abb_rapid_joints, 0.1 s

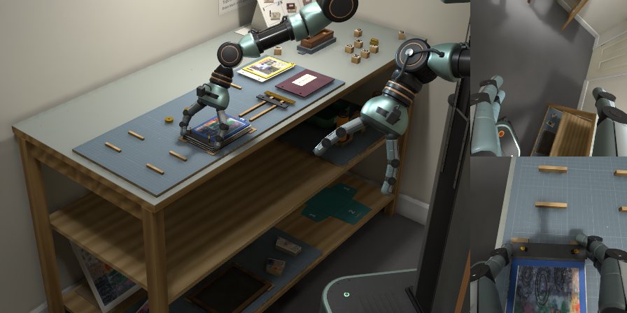R joints 24 1 45 31 -47 27, 608 -165 39, 41 36 -84, 71 -70 5, 98, tips 0 -61 146, 12 46 148, -12 61 146. L joints -40 70 138 7 -70 -143, 379 409 282, 55 31 -77, 80 -44 40, 126, tips 0 75 145, 12 -74 147, -12 -74 147. Torso joints 930. Base. Camera 798 1475 1008, -15 -83 -53, -99 17 1
T_ROB_R: MoveAbsJ [23.9,1.2,44.8,31.1,-46.9,26.6], vmax, fine, tool0;
T_ROB_R: g_MoveTo 98.0;
T_ROB_R: Set_thumb [0.0,-61.3,146.1];
T_ROB_R: Set_index [11.5,46.2,147.7];
T_ROB_R: Set_middle [-11.5,61.4,146.0];
T_ROB_L: MoveAbsJ [-40.2,70.4,138.3,7.0,-70.2,-143.1], vmax, fine, tool0;
T_ROB_L: g_MoveTo 126.1;
T_ROB_L: Set_thumb [0.0,75.1,145.4];
T_ROB_L: Set_index [11.5,-74.1,146.5];
T_ROB_L: Set_middle [-11.5,-74.1,146.5];
Set_torso [930.4];
Set_base [0.0,0.0,0.0];

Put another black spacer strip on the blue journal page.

T_ROB_R: g_MoveTo 99.6;
T_ROB_R: Set_thumb [0.0,-63.3,146.1];
T_ROB_R: Set_index [11.5,48.2,147.7];
T_ROB_R: Set_middle [-11.5,62.4,146.0];
Set_base [0.1,0.0,0.0];
